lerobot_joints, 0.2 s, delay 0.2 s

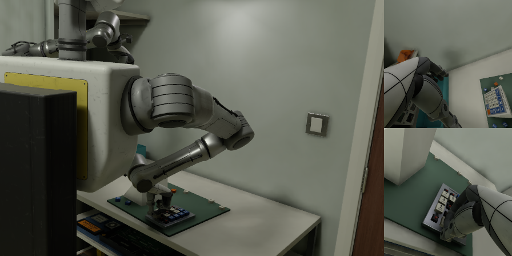R joints 70 28 -115 124 31 -98 156, 456 -61 37, 1 1 -100, 87 -49 1, 0, tips 19 44 120, 20 55 120, 7 47 73, -11 44 65. L joints 80 60 -46 128 71 -102 78, 589 160 493, 0 0 -100, -100 0 0, 104, tips 9 10 133, 25 -112 135, 6 -113 135, -11 -113 131. Torso joints 828. Base. Camera -667 -537 621, 93 30 -20, 32 -94 7
{"right_j1.pos": 70.2, "right_j2.pos": 27.8, "right_j3.pos": -115.4, "right_j4.pos": 123.8, "right_j5.pos": 30.8, "right_j6.pos": -97.8, "right_j7.pos": 156.2, "right_grip.pos": 0, "right_thumb_x.pos": 18.8, "right_thumb_y.pos": 43.9, "right_thumb_z.pos": 119.8, "right_index_x.pos": 20.2, "right_index_y.pos": 55.1, "right_index_z.pos": 120.3, "right_middle_x.pos": 7.2, "right_middle_y.pos": 47.4, "right_middle_z.pos": 72.9, "right_ring_x.pos": -10.9, "right_ring_y.pos": 43.6, "right_ring_z.pos": 64.9, "left_j1.pos": 80.0, "left_j2.pos": 59.7, "left_j3.pos": -45.9, "left_j4.pos": 127.7, "left_j5.pos": 71.3, "left_j6.pos": -102.0, "left_j7.pos": 78.4, "left_grip.pos": 100, "left_thumb_x.pos": 8.8, "left_thumb_y.pos": 9.9, "left_thumb_z.pos": 133.1, "left_index_x.pos": 24.9, "left_index_y.pos": -112.5, "left_index_z.pos": 134.8, "left_middle_x.pos": 6.5, "left_middle_y.pos": -112.6, "left_middle_z.pos": 135.3, "left_ring_x.pos": -11.4, "left_ring_y.pos": -113.3, "left_ring_z.pos": 131.3, "t1.pos": 828.1, "forward.pos": 0.0, "left.pos": 0.0, "turn_left.pos": 0.0}

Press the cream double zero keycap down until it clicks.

{"right_j1.pos": 70.9, "right_j2.pos": 28.1, "right_j3.pos": -114.5, "right_j4.pos": 125.6, "right_j5.pos": 32.2, "right_j6.pos": -99.3, "right_j7.pos": 155.9, "right_grip.pos": 5, "right_thumb_x.pos": 16.8, "right_thumb_y.pos": 33.3, "right_thumb_z.pos": 122.0, "right_index_x.pos": 18.1, "right_index_y.pos": 68.7, "right_index_z.pos": 123.5, "right_middle_x.pos": 6.8, "right_middle_y.pos": 47.4, "right_middle_z.pos": 76.4, "right_ring_x.pos": -10.9, "right_ring_y.pos": 43.3, "right_ring_z.pos": 69.0, "left_j1.pos": 80.2, "left_j2.pos": 59.8, "left_j3.pos": -45.7, "left_j4.pos": 127.8, "left_j5.pos": 71.6, "left_j6.pos": -102.2, "left_j7.pos": 78.5, "left_grip.pos": 100, "left_thumb_x.pos": 8.8, "left_thumb_y.pos": 9.9, "left_thumb_z.pos": 133.1, "left_index_x.pos": 24.9, "left_index_y.pos": -112.5, "left_index_z.pos": 134.8, "left_middle_x.pos": 6.5, "left_middle_y.pos": -112.6, "left_middle_z.pos": 135.3, "left_ring_x.pos": -11.4, "left_ring_y.pos": -113.3, "left_ring_z.pos": 131.3, "t1.pos": 827.0, "forward.pos": 0.1, "left.pos": 0.0, "turn_left.pos": 0.0}
